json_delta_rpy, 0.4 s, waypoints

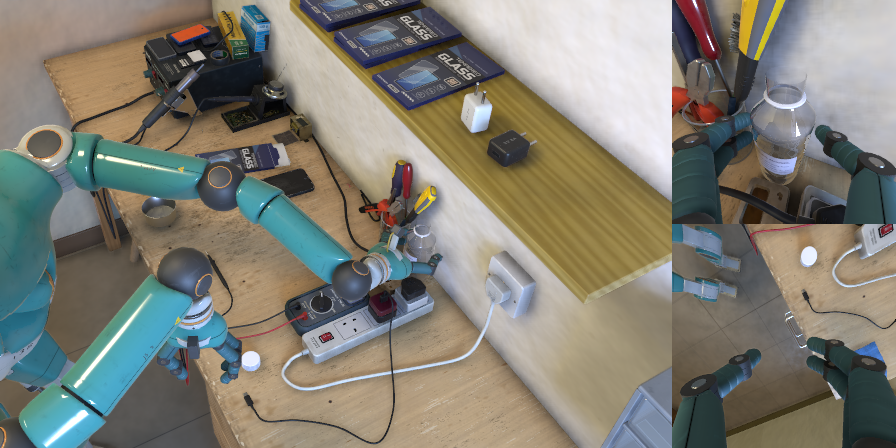R 518 -80 196, 1 0 -100, 95 32 1, 50, tips 0 -34 146, 12 33 147, -12 33 147. L 790 372 88, 41 83 -38, 90 -44 0, 69, tips 0 44 146, 12 -42 147, -12 -43 147. Camera 846 -644 1178, -15 68 -72, 97 25 3

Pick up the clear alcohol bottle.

{"right": {"position": {"x": 0.0, "y": 0.1, "z": 0.0}, "thumb": {"thumb_x": 0.0, "thumb_y": -0.3, "thumb_z": 0.0}, "index": {"index_x": 0.0, "index_y": 0.4, "index_z": 0.1}, "middle": {"middle_x": 0.0, "middle_y": 0.4, "middle_z": 0.1}}, "left": {"position": {"x": 1.2, "y": 2.7, "z": -1.2}, "grip": 0.47, "thumb": {"thumb_x": 0.0, "thumb_y": -5.0, "thumb_z": 0.0}, "index": {"index_x": 0.0, "index_y": 5.0, "index_z": 0.0}, "middle": {"middle_x": 0.0, "middle_y": 5.0, "middle_z": 0.0}}}
